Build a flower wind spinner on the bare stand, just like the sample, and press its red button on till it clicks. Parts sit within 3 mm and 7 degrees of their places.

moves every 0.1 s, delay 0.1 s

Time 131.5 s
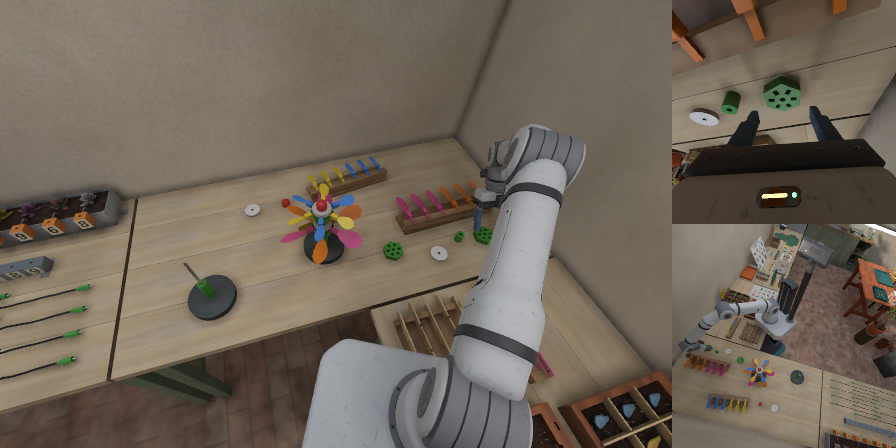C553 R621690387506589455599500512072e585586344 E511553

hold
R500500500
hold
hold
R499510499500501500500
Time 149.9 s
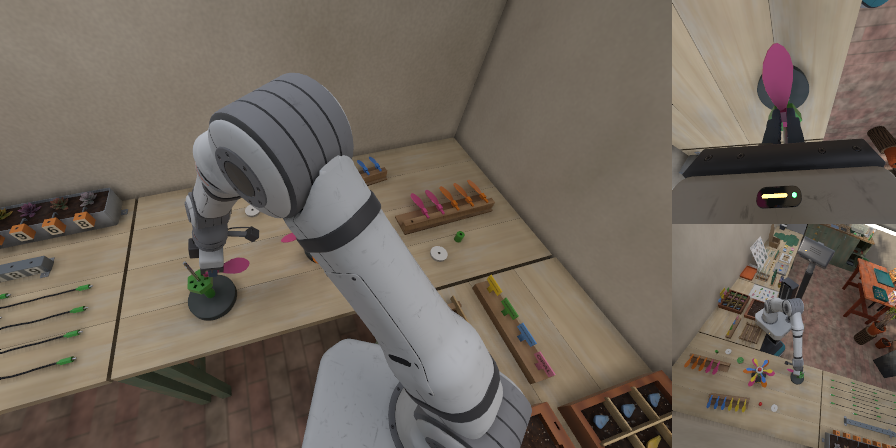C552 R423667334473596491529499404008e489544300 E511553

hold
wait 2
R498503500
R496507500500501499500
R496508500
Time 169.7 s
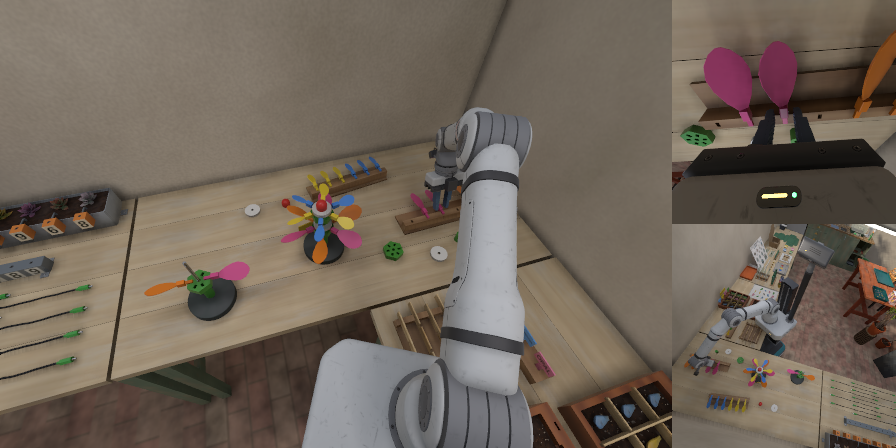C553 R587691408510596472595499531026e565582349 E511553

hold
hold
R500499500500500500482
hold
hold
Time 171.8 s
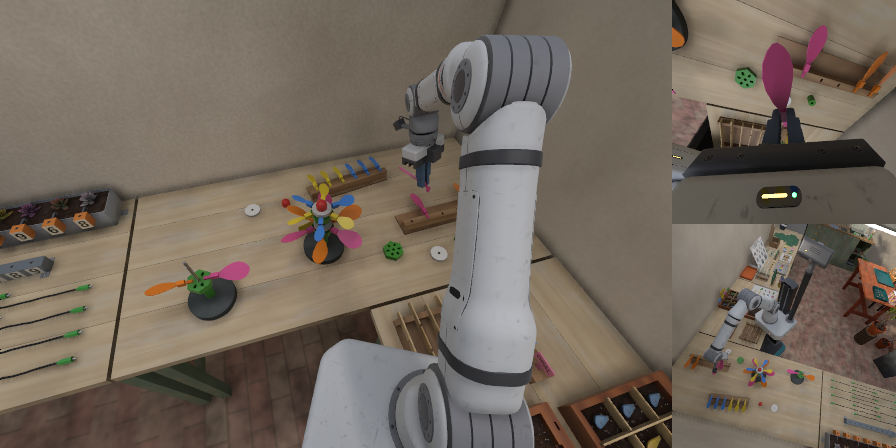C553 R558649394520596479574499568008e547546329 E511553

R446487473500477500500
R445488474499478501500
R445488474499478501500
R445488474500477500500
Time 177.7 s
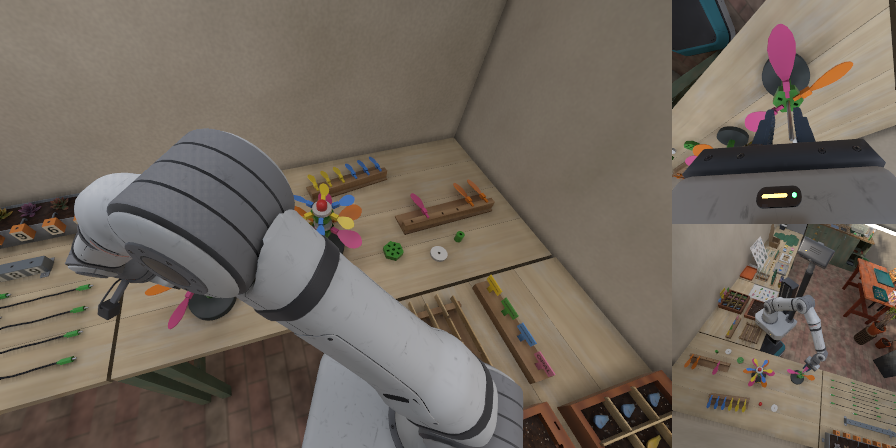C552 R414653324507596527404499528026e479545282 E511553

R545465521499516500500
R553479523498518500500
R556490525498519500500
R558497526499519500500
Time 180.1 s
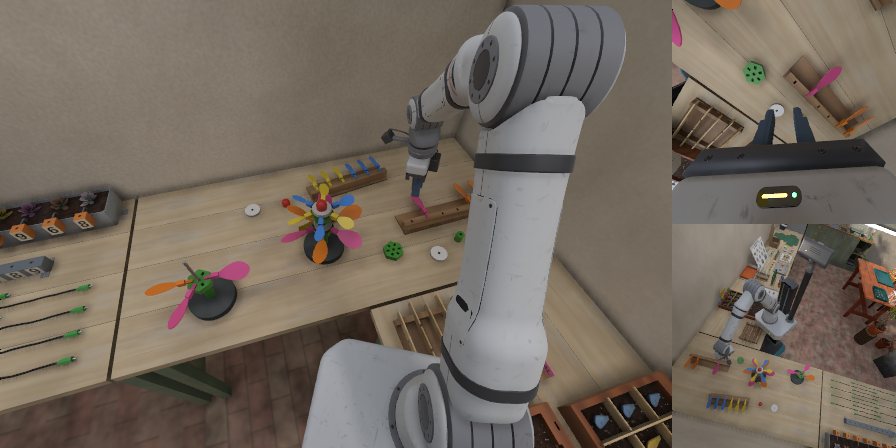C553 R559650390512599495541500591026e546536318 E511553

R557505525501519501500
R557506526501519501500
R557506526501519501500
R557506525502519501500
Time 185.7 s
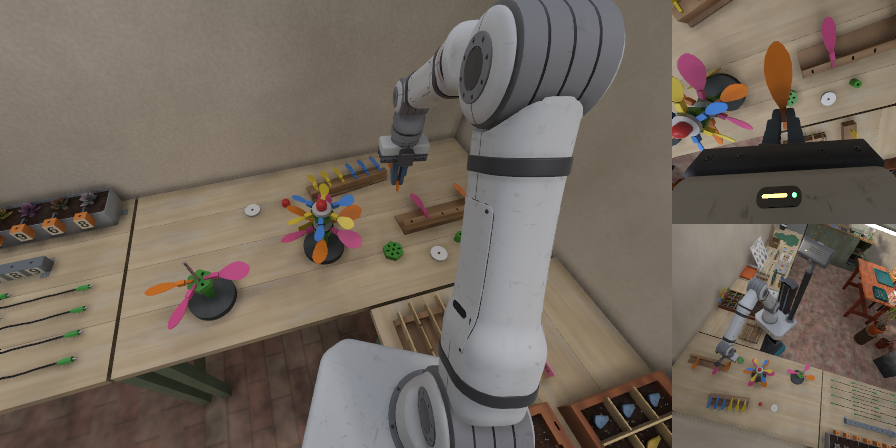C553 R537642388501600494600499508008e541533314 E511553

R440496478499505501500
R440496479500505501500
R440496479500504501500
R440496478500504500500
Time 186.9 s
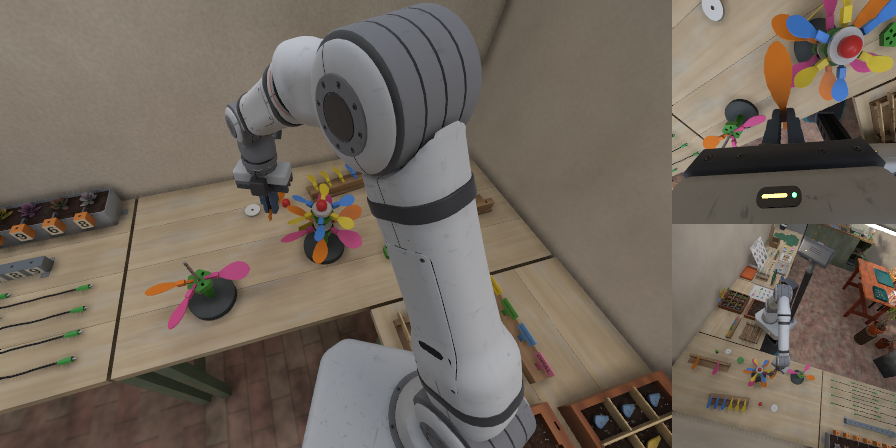C553 R459637359500600494599499487008e509532300 E511553

R440501479500505501500
R441508480500505501500
R443518480500504500500
R450530482500504500500
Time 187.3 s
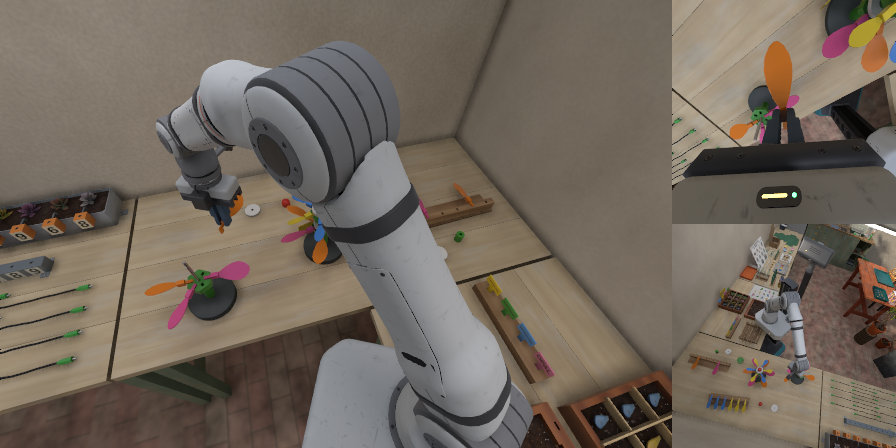C552 R433638349500600494598499481008e496538299 E511553

R459542486500503501500
R472547490500502501500
R485546495
R494538498
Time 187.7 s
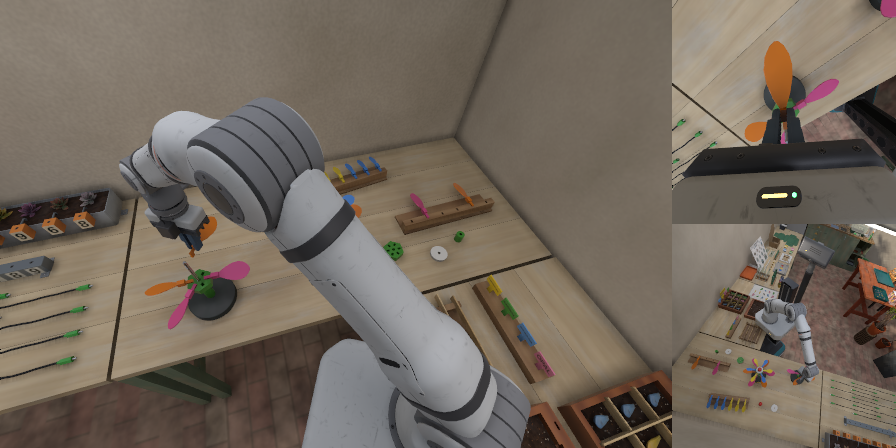C552 R415654342500600494597499476008e482551300 E511553

R499527500
R500515500
R501506500
hold
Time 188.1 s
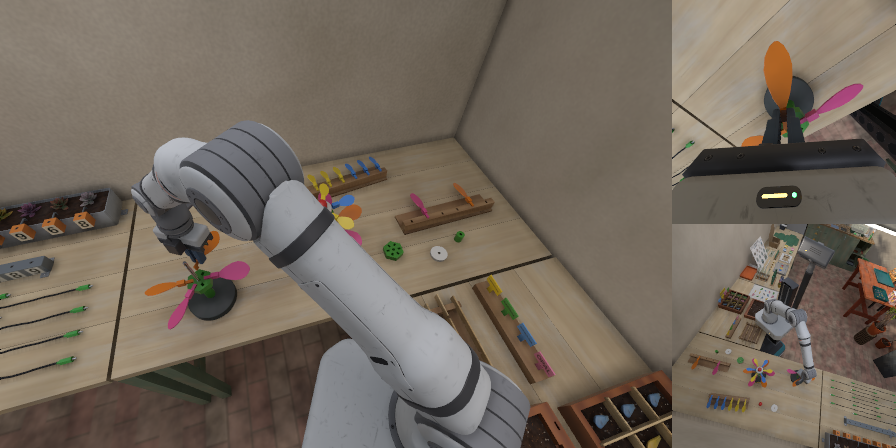C552 R413667342499600494597499476008e477557302 E511553

hold
hold
hold
R505502497500502500500
R509504494
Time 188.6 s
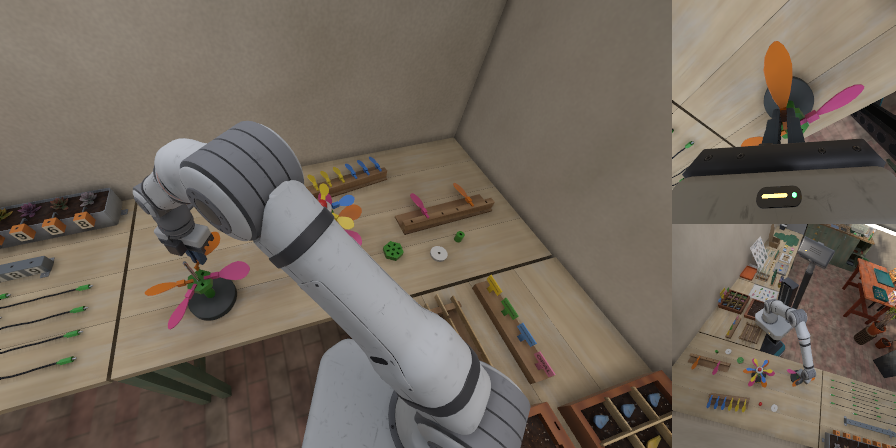C552 R413667342499600494597499476008e477557302 E511553

R507506496
R502507498
R500508500
R500508500
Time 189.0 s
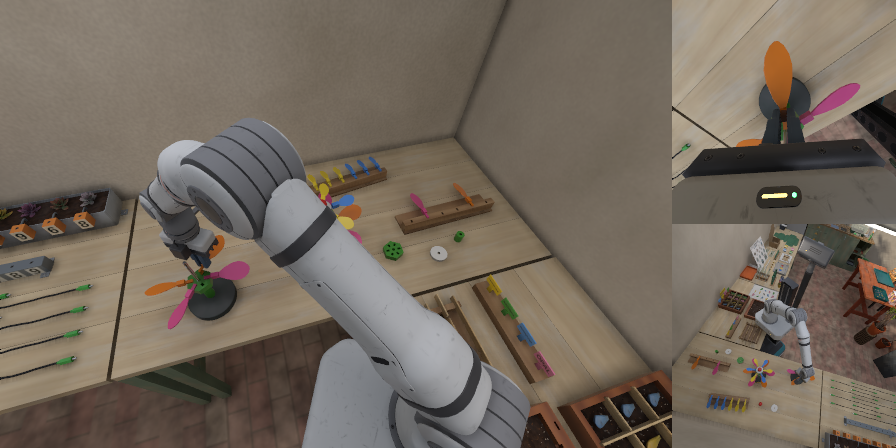C552 R415669340499600494597500474008e478556302 E511553

R500506500
R500504500500501500500
hold
hold
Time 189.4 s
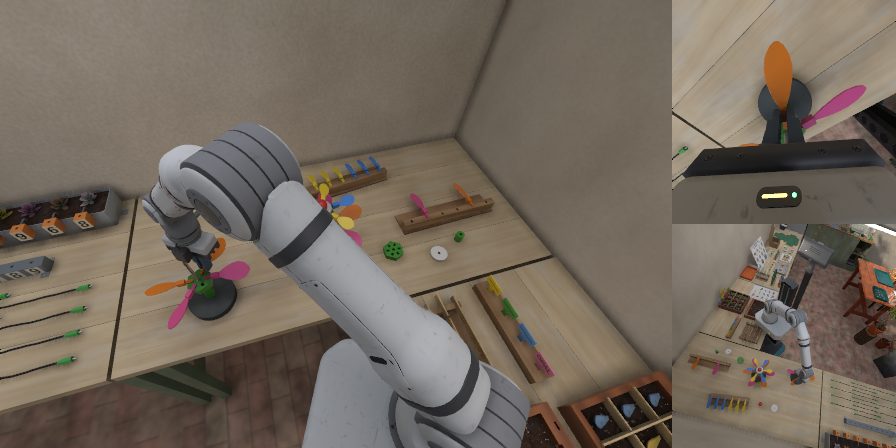C552 R415672340499600494596499474008e477557303 E511553

hold
R500500500500500500512
hold
hold
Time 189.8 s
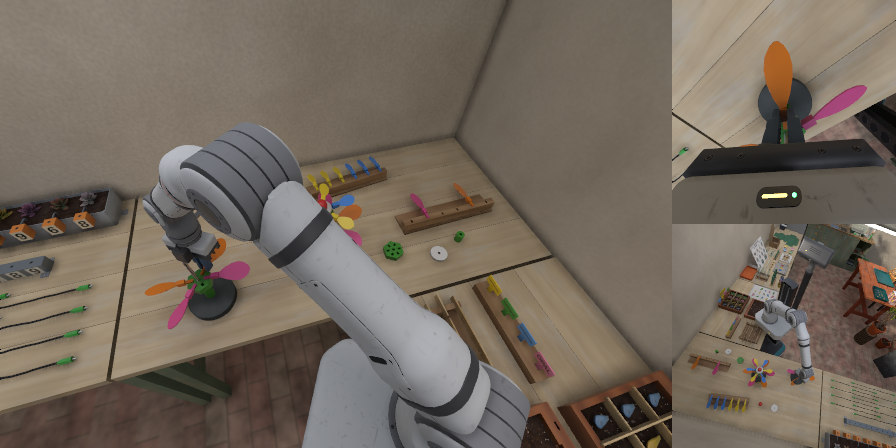C552 R415672340499600494596499473013e477558303 E511553

hold
R500494500
R500485500
R502473501500499500506
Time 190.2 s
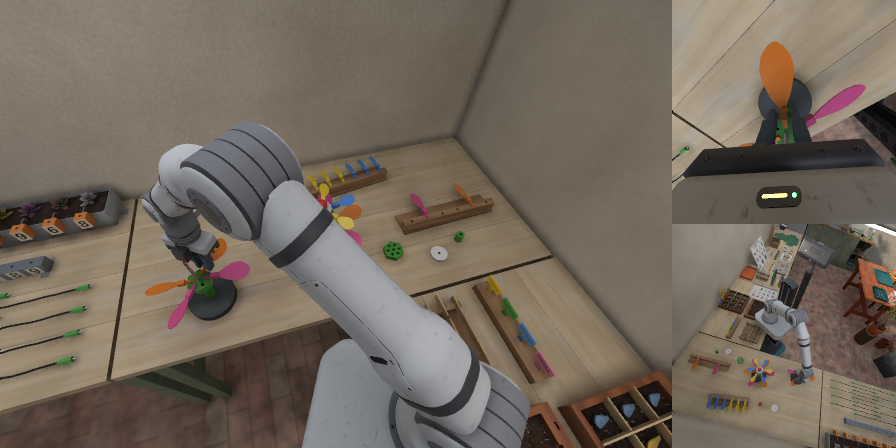C553 R415671340499600494596499473020e477557302 E511553

R504460502
R511452504499499500500
R521449508499498500500
R534453513499497500500
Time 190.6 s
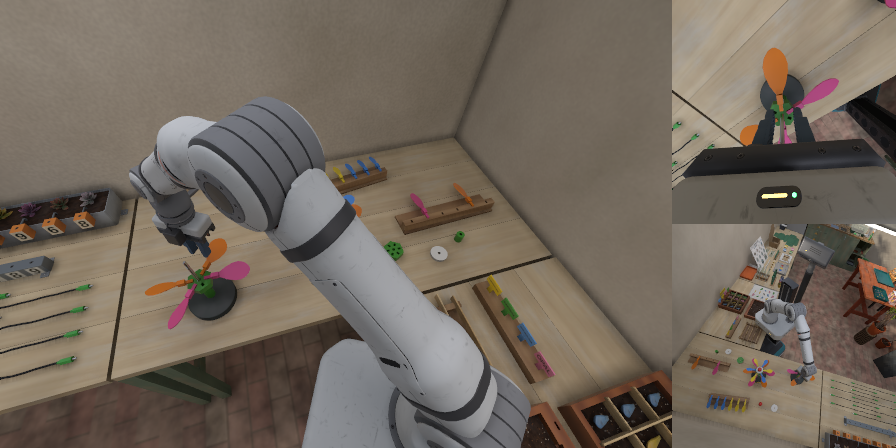C552 R419653342499600494597499475026e483549300 E511553

R544462517498495501500
R551474519497494501500
R556485521497494500500
R557493522498494500500
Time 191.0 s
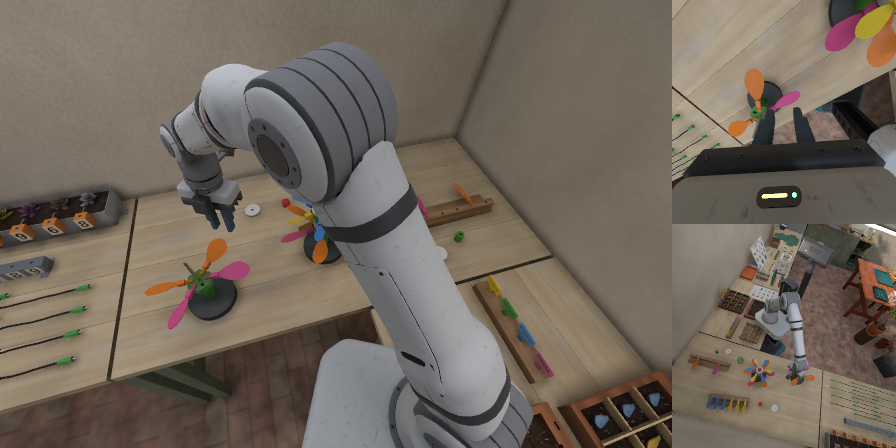C552 R438639350498600491598500482026e498538299 E511553

R558498522498494500500
R559501522497494499500
R559502522497494499500
R558503522498494500500
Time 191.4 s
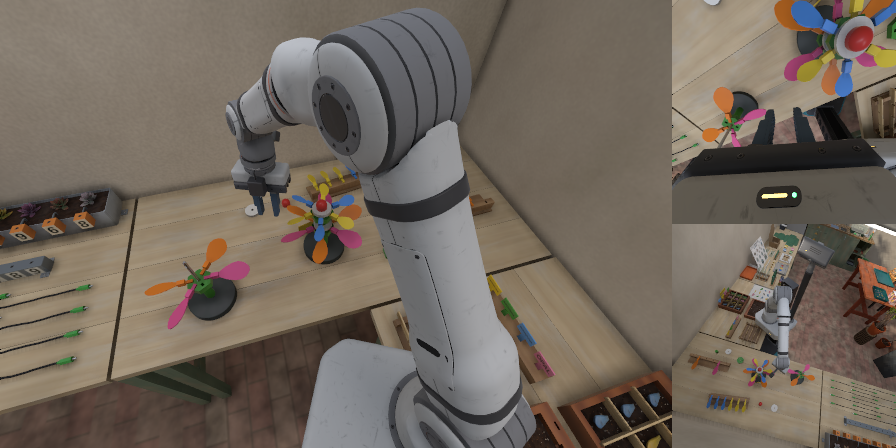C552 R464638360499599486600500491026e510533302 E511553

R558502521498494500500
R558502521498494499500
R558502522498493499500
R558502523497493500500
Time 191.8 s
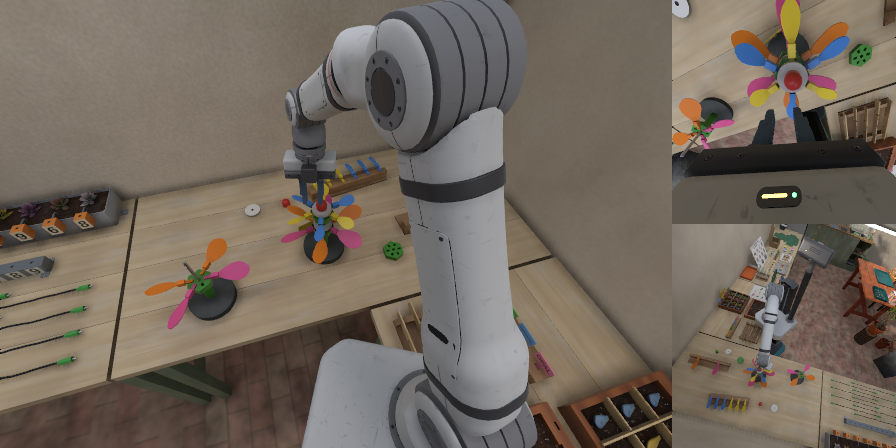C552 R489639369500599483600500501026e520532307 E511553

R559502523497494500500
R559502522498494499500
R558502522498494499500
R558502522498494499500
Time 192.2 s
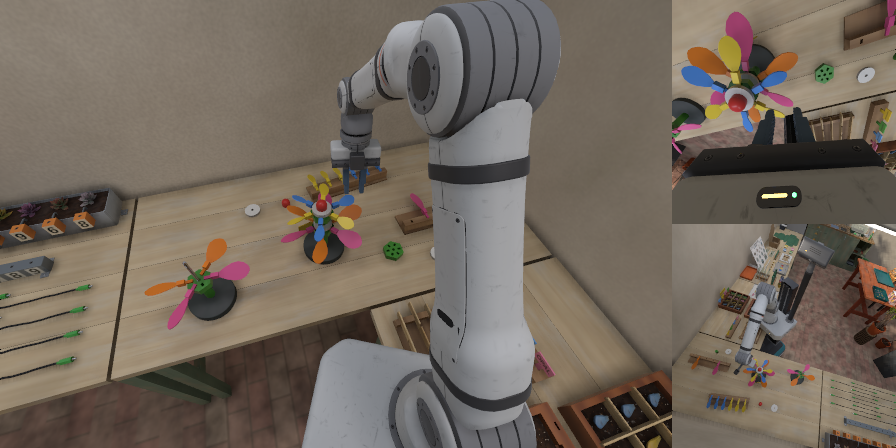C552 R514640379502598479599500510026e530534313 E511553

R558503522498494499500
R558504522498493499500
R558505522498493499500
R557510522498494499500
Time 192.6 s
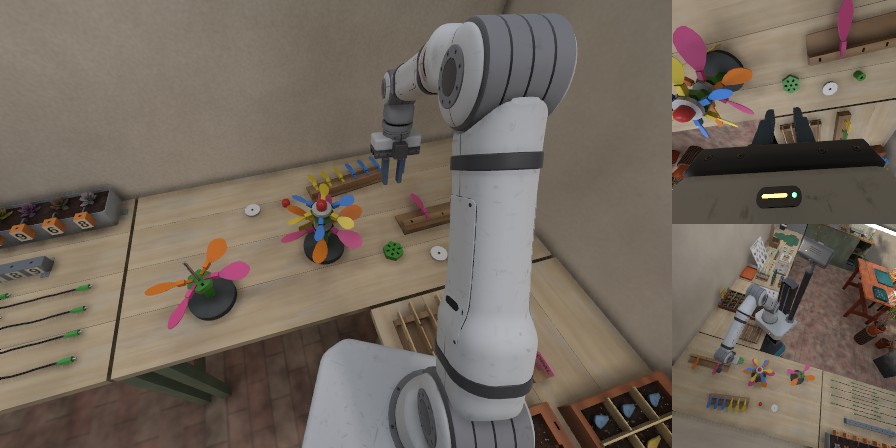C552 R540641389505597476598500520026e540539321 E511553

R555517521498494499500
R551527519498495499500
R544538517499495499500
R535547514499496499500
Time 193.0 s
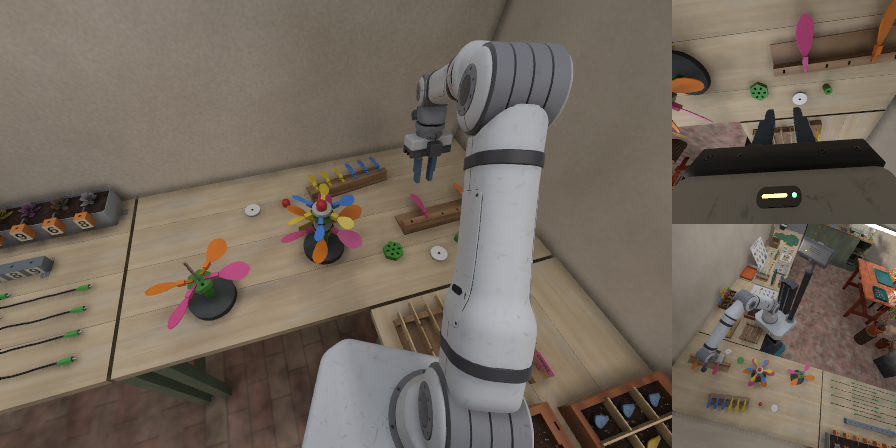C552 R565653399508596473596500529026e552552334 E511553

R525553509499497499500
R515553506
R507547503
R503537501
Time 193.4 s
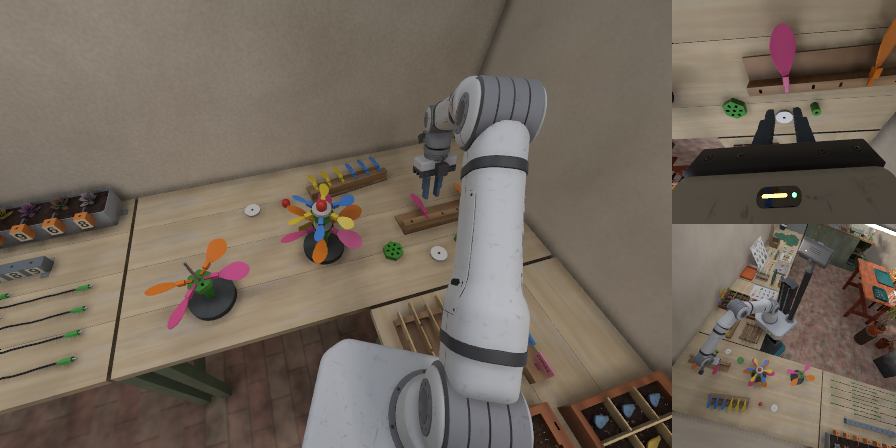C553 R573672402509595472595500531026e556563341 E511553

R501525500
R500514500
hold
hold
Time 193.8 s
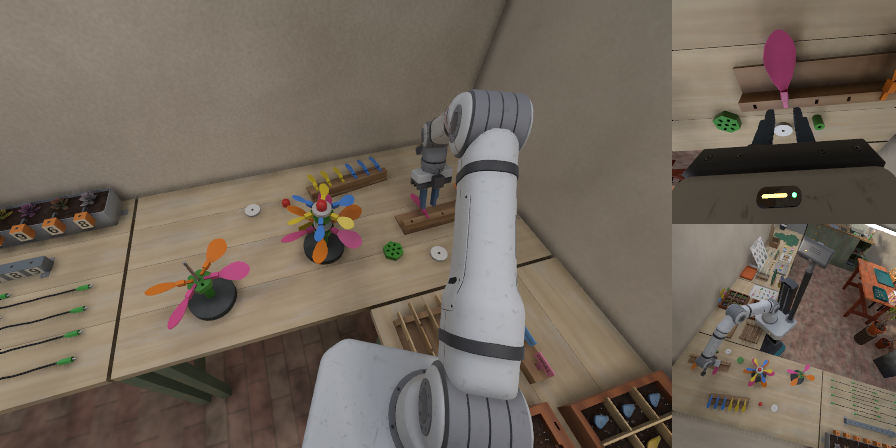C553 R573682402509596472595500531026e557570345 E511553

hold
hold
R500500500
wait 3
R500511502
R501521504
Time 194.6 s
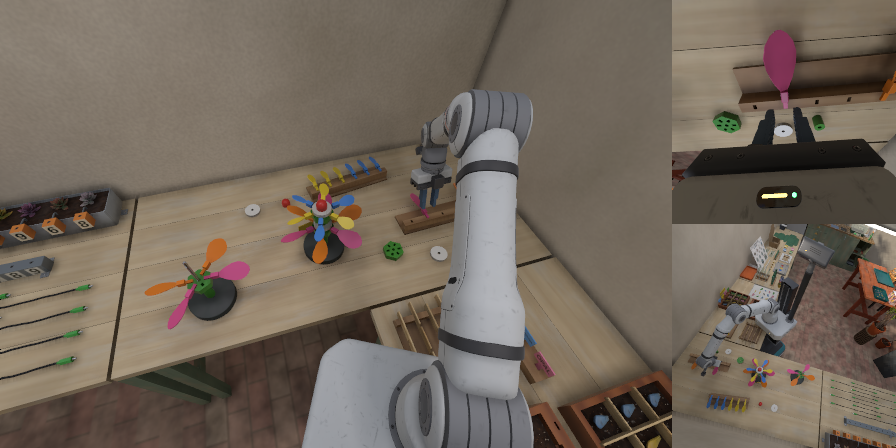C553 R573682402509596472595500531026e557570345 E511553

R501524503
R501519501
R500511499
hold
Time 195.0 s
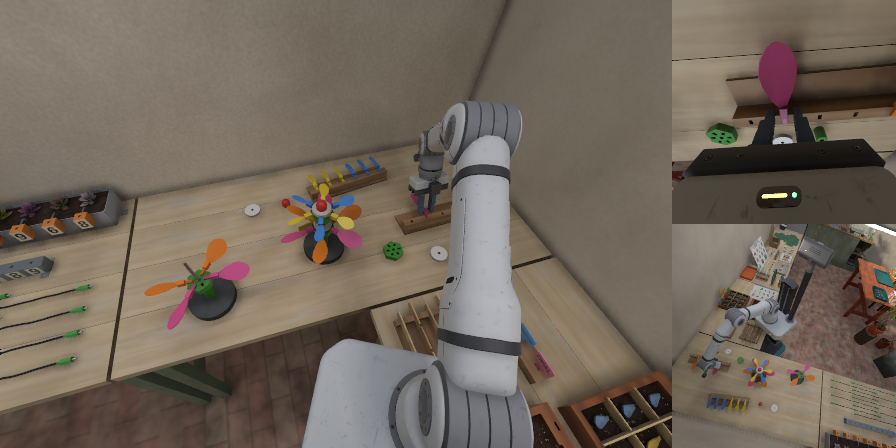C553 R573691403509596472595500531026e558576348 E511553

hold
hold
R500500499500500500482
hold
hold
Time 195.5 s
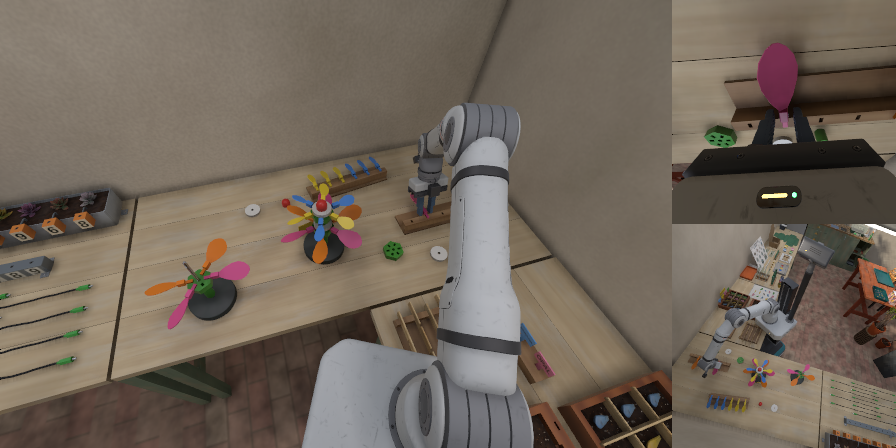C553 R573692403509596472595500531023e558577349 E511553

R500499500
hold
hold
R500495500500500500497
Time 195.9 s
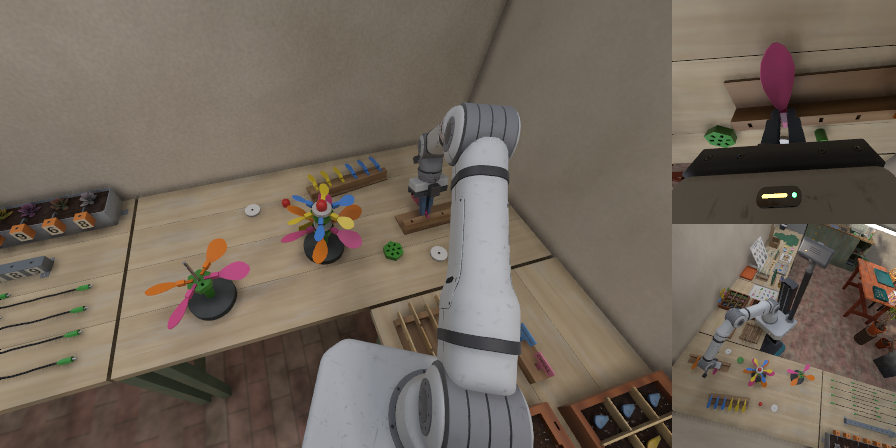C552 R573692403509596472595500531010e558577349 E511553

R500487500
R499476500
R498466499500499500500
R493456497
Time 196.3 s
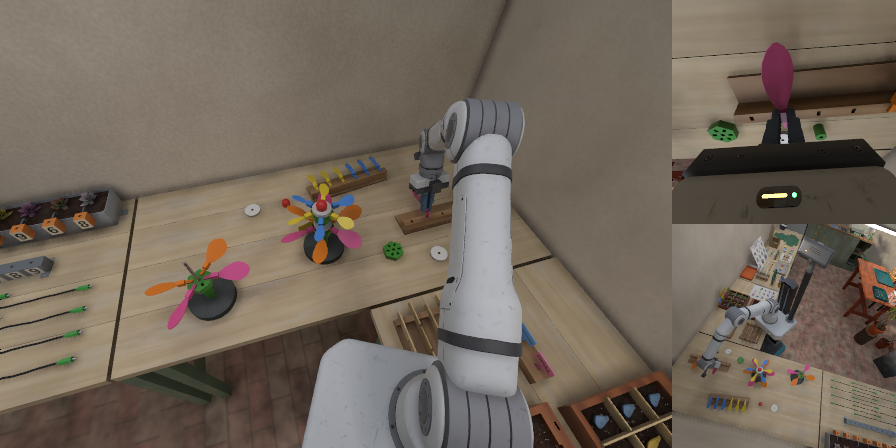C553 R573686403509596472595500531008e557573347 E511553

R485447495500499500500
R475446491500498500500
R466450487500497500500
R458458484500497500500
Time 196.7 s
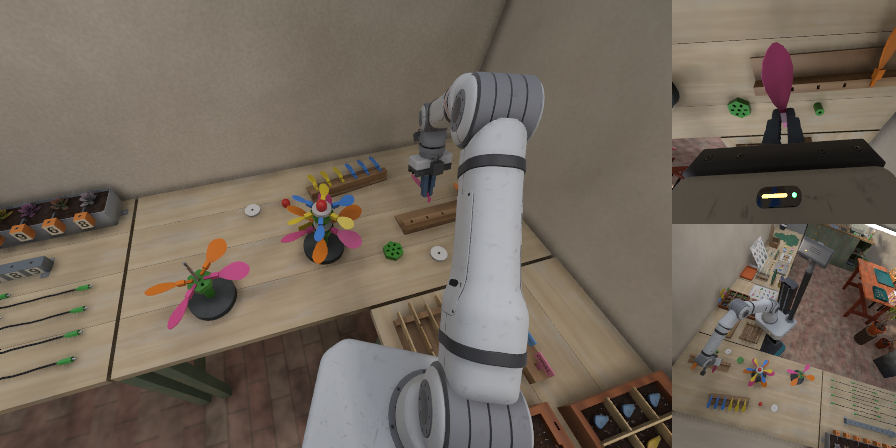C552 R567665401510596473594500533008e553559339 E511553

R452466482499496500500
R448474480499496500500
R445480480500496500500
R444483479500495500500
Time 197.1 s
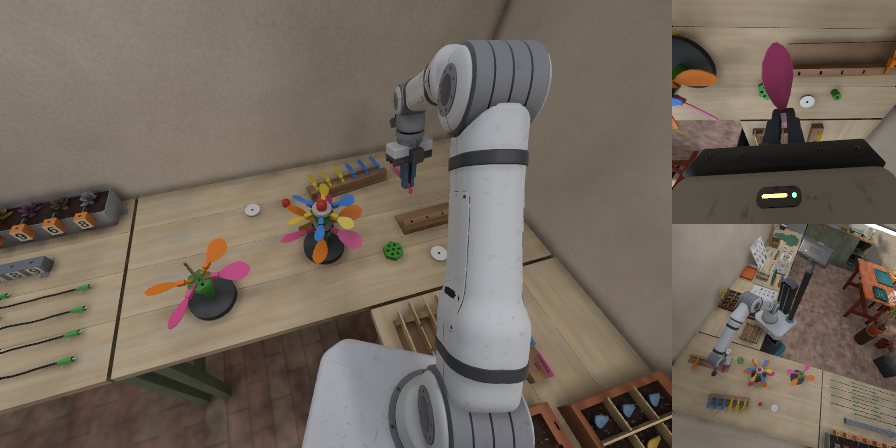C552 R547650393512596473592499539008e543546329 E511553

R443485478500495500500
R443487478500496501500
R443488479499496501500
R444487479499495500500
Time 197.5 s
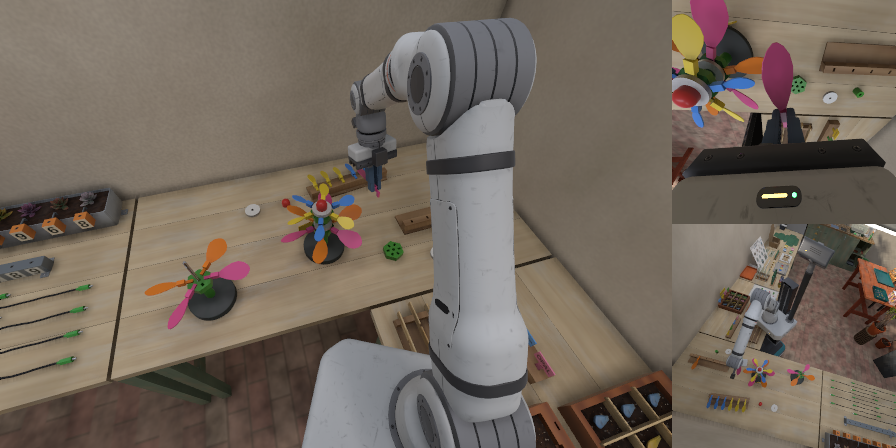C552 R522644384514596475589499545008e531539321 E511553

R443487479500495500500
R443487478500496501500
R443487478500496501500
R443487480500495501500
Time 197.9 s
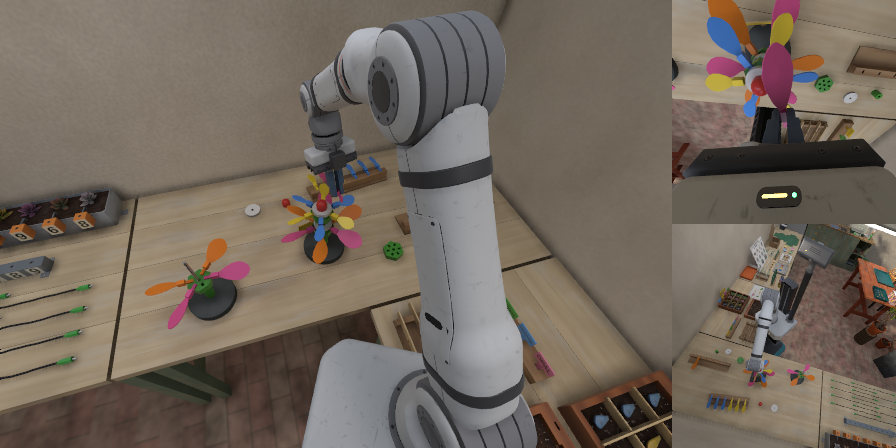C552 R498638374516596476586499551008e520537314 E511553

R443487479500495500500
R443487478500496500500
R443487479500496501500
R443487479499495501500
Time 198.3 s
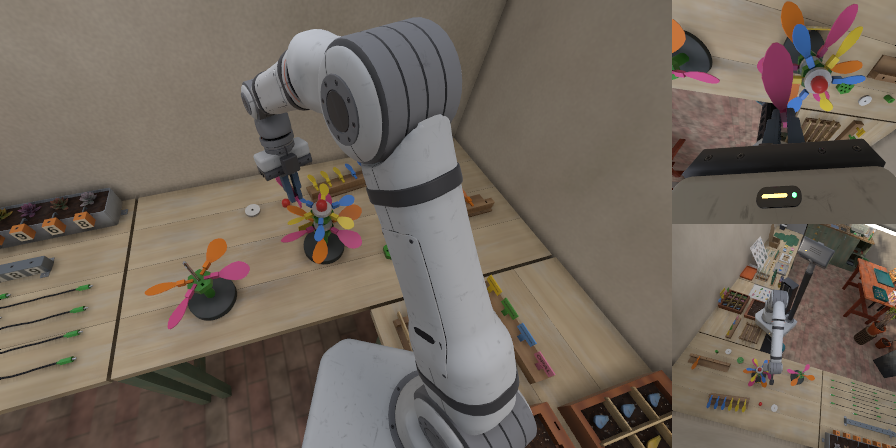C552 R473632364517596477582499557008e510537308 E511553

R443488479499495500500
R443488479500495500500
R443488479500496501500
R443490478500496501500
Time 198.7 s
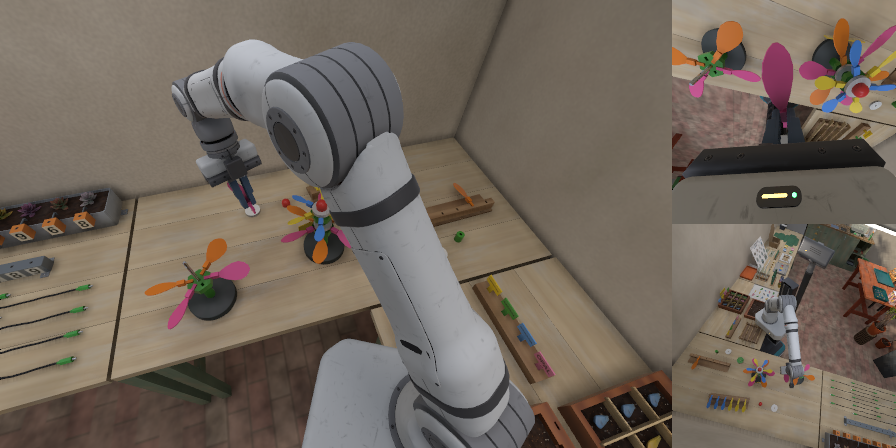C553 R448627355519596478577499563008e498541305 E511553

R442495478500495501500
R443504479500495500500
R446516480500496500500
R454531483500496501500
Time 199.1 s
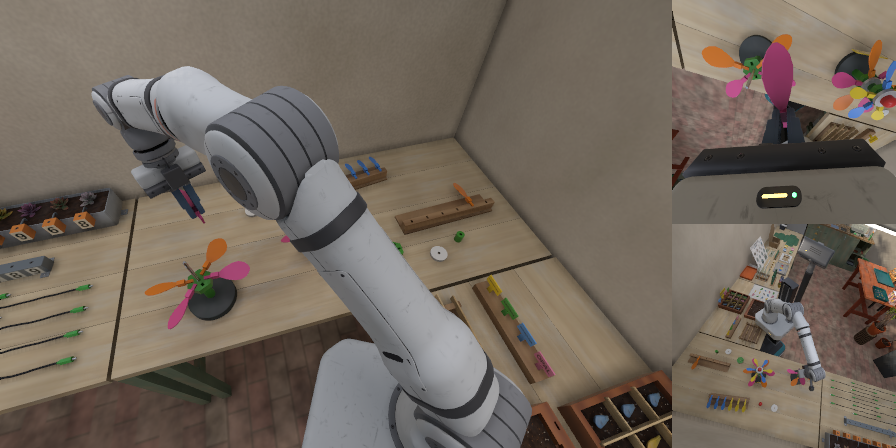C552 R424625345520596480573499568008e484550302 E511553

R464545486500497501500
R476554491
R487559495500499500500
R495556498
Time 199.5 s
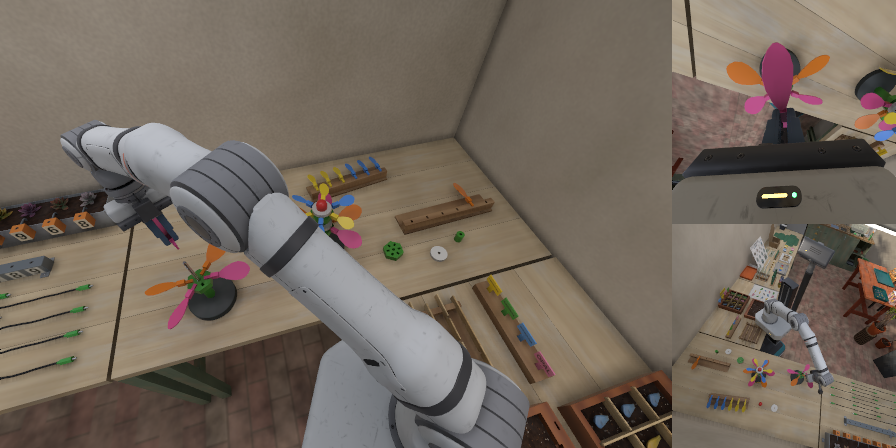C552 R407642339521596481570499572008e472564302 E511553

R499548499500500501500
R500536500
R501525500
R500514500
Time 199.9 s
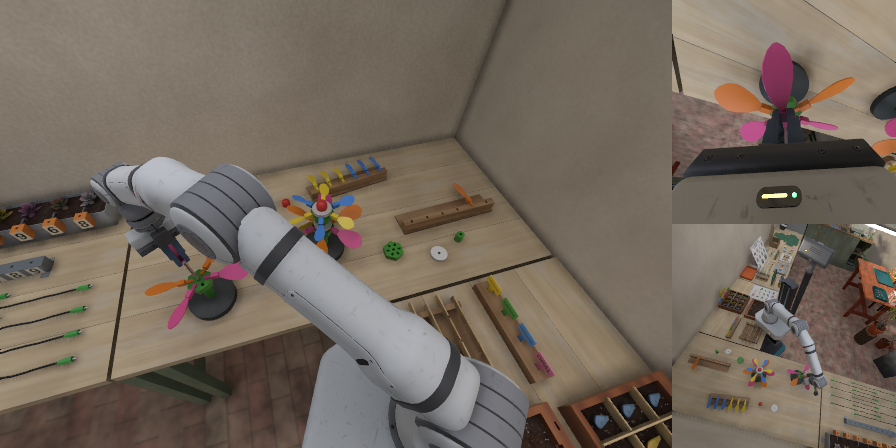C552 R406663338521596481569499572008e467573304 E511553

R500505500
hold
hold
hold
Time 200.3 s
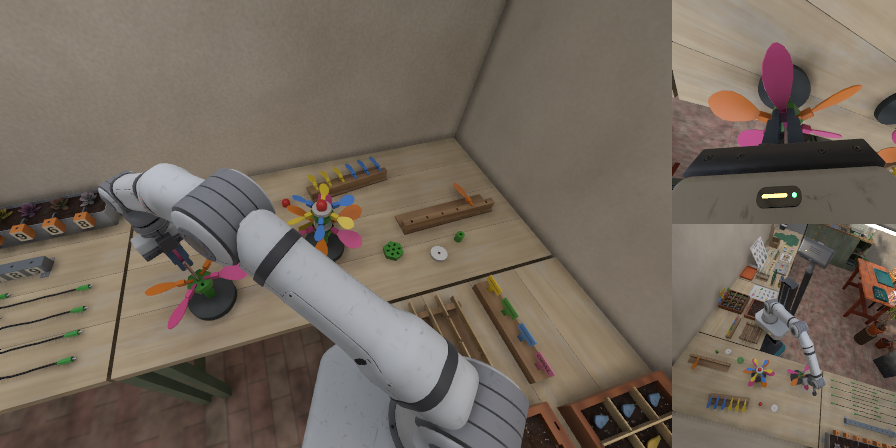C552 R406667338520596481569500572008e467575305 E511553

hold
R502502499
R504505498
R503506498
R502507499
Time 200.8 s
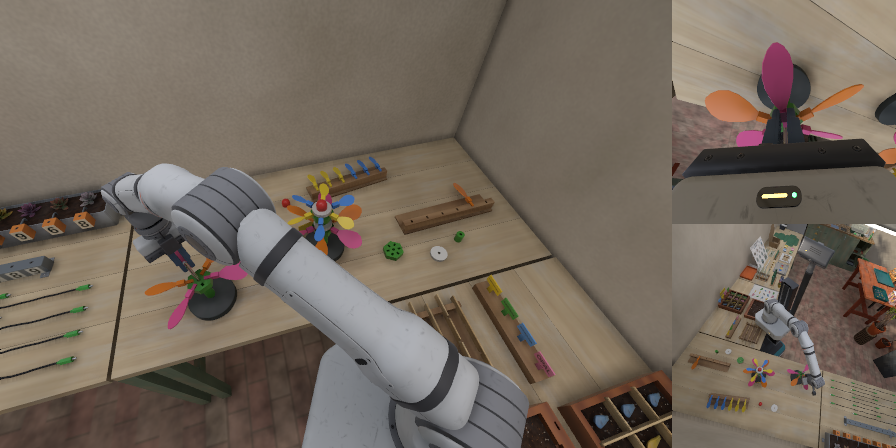C552 R407669338520596481569500572008e467574305 E511553

R500508500
R500508500
R500506500
R500503500
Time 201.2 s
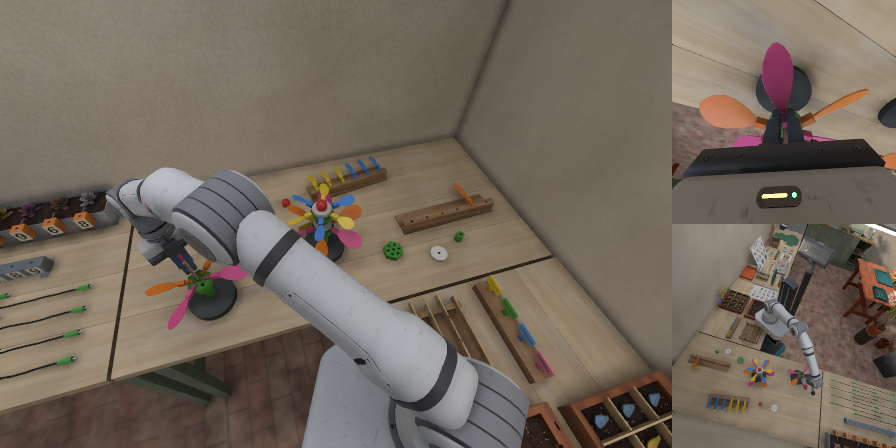C552 R407672338520596481569500572008e466576305 E511553

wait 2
R500500500
hold
R500500500500500500512
hold
